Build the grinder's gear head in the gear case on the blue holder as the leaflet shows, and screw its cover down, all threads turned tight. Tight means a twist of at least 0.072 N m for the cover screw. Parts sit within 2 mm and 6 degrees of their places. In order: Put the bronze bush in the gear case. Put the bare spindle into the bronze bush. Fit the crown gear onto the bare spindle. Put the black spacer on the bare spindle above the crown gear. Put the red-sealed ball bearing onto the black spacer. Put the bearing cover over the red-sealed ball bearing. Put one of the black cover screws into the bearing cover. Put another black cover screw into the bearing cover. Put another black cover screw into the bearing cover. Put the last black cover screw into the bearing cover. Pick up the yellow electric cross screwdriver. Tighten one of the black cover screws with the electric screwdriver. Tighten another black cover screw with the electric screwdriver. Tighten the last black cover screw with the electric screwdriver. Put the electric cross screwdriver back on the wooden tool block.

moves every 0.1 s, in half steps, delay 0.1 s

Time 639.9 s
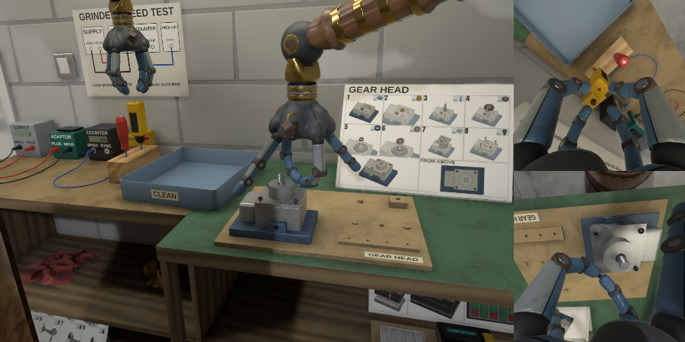C518 R522571436500600500456500590007t500487663i644500660m500514663r356500660e591461367 L401529544500600500475500403052t500536679i536500679m500465678r465500679e345448455

hold
R501502497
R500506500
R500506500
R502504499
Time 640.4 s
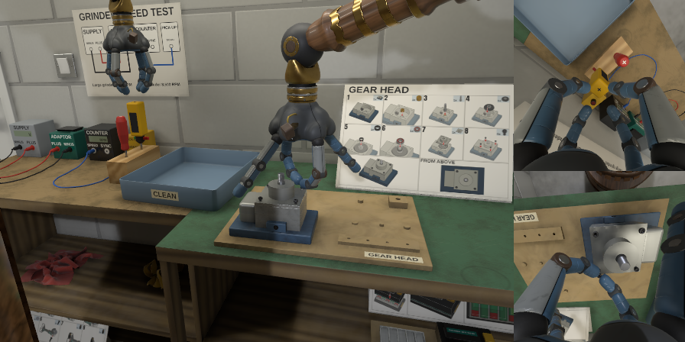C518 R522572436499600500456500590007t500487663i644500660m500514663r356500660e591462367 L401529544500600500475500403052t500536679i536500679m500465678r465500679e345448455

R502502496
R502502496
R501502497
R501502497
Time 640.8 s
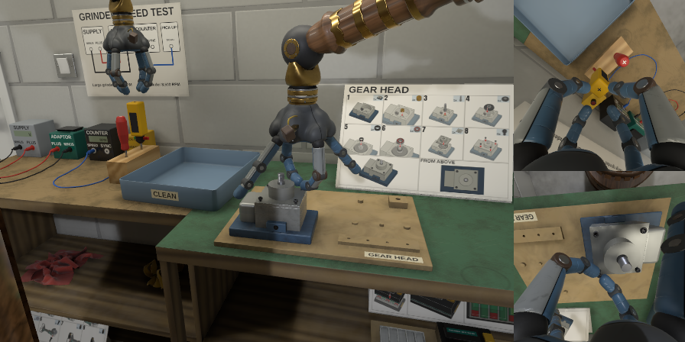C518 R523573436500600500456500590007t500487663i644500660m500514663r356500660e591462367 L401529544500600500475500403052t500536679i536500679m500465678r465500679e345448455

R501504497
R501504497
R500504496
Re495498510
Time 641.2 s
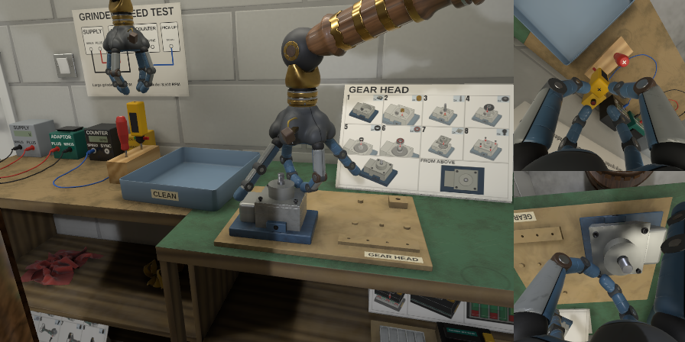C518 R522574436500600500455500590007t500487663i644500660m500514663r356500660e591463367 L401529544500600500475500403052t500536679i536500679m500465678r465500679e345448455

R501502497
hold
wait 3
Rm499500500
Rt500499500m500501500
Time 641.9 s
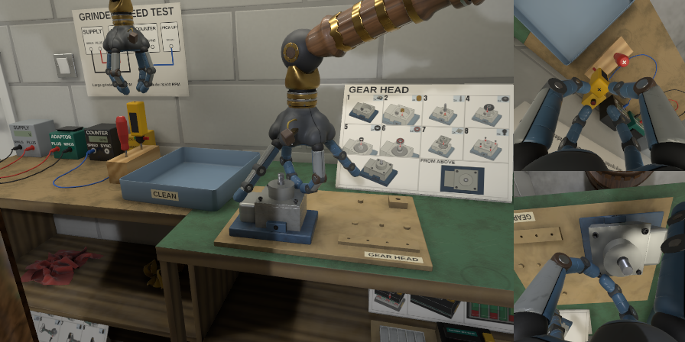C518 R522574436500600500456500590007t500487663i644500660m500513663r356500660e590463367 L401529544500600500475500403052t500536679i536500679m500465678r465500679e345448455

Rt500498500m500502500
Rt500497500m500503500
Rt500496500m500504500
Rt500495500i501500499m500504500r499500499
